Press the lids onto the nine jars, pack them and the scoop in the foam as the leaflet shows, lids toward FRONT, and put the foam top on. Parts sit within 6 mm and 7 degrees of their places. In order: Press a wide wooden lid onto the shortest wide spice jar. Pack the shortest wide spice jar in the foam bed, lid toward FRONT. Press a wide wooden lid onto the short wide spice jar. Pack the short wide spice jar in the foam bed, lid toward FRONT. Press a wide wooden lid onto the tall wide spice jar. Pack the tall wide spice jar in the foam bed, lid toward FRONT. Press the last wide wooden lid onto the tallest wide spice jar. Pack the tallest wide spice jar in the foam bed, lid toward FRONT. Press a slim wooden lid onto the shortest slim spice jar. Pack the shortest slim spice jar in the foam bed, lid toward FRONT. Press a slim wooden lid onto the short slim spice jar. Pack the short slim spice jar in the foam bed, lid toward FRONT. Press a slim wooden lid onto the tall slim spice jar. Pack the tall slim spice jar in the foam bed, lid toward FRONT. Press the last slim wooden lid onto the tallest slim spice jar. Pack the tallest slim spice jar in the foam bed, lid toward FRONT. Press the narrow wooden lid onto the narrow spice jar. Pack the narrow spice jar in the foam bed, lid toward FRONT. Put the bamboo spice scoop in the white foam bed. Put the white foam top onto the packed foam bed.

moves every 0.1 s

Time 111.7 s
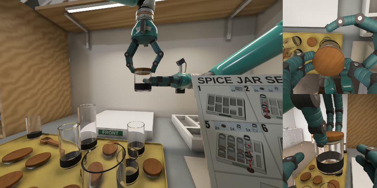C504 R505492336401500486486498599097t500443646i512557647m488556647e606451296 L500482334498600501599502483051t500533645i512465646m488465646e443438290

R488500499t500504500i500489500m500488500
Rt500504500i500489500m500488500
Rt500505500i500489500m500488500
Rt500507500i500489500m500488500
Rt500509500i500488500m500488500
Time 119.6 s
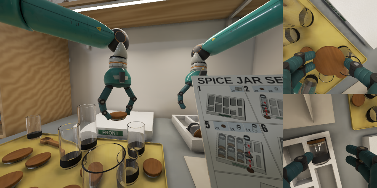C504 R549516346477596481406483529061t500460645i512538646m488538646e603442295 L481518329498600499584502554051t500534645i512466646m488466646e417454291

R480475496477522521500 L551487484e538490508
R480478496477522521500 L546497485
R480479495477522521500 L532498490
R480479494477522522500 L516500495
R480479494478522522500
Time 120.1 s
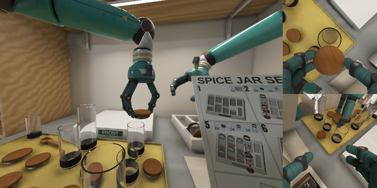C504 R537503342432564465437473573061t500460645i512538646m488538646e605449295 L499517324498600499585502553051t500534645i512466646m488466646e432451294

R479479494477522521500 L500500500
R479478493477521521500
R479478492478521521500
R479478492479521520500e518504484
R482482494483516516500
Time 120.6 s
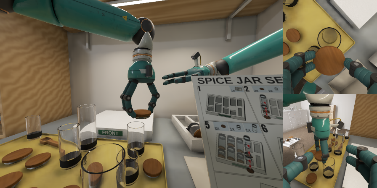C504 R525490339404519480479494598061t500460645i512538646m488538646e615454288 L499517324498600499584502553051t500534645i512466646m488466646e432451294

R487487496489511511500
R493494498494506506500
hold
hold
hold
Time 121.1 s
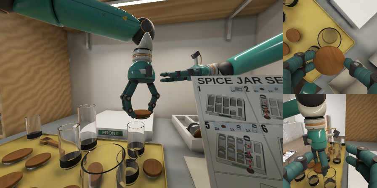C504 R523488338401511486486500599061t500460645i512538646m488538646e617454286 L499517324498600499584502553051t500534645i512466646m488466646e432451294

R491500498t500492500i500509500m500509500 L494507509
R482500497t500484500i500517500m500517500 L488515517500500501500
R479500498t500476500i500524500m500524500 L488520516
R482500498t500480501i500523500m500523500 L493521510
R490500498t500487500 L497517505
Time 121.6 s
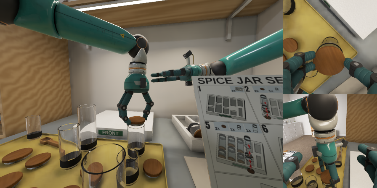C504 R514488337402511486486500599111t500436646i512564647m488564647e615455289 L494526330497600499584503553051t500534645i512466646m488466646e431456294

Rt500493500 L499513502
L500513500
L500515500
L500513499
L500512499
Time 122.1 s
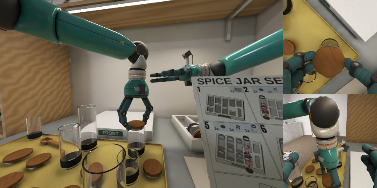C504 R514488337402511486486500599120t500431646i512568647m488568647e615455289 L494529331498600500584502554051t500533644i512466646m488465646e431459295

hold
L500510499
L500503499
L500495499
L500488499
L500482500
